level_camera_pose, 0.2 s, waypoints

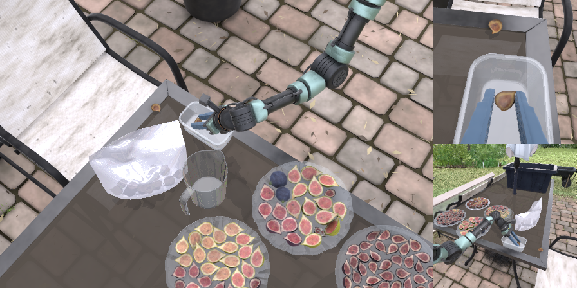R -117 1404 830, -53 74 41, 60 -1 80, 26. Camera 1442, -4 88 47, 100 5 0
R471851457447574541560499580026

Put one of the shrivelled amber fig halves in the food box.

R470854458447574540560500580024
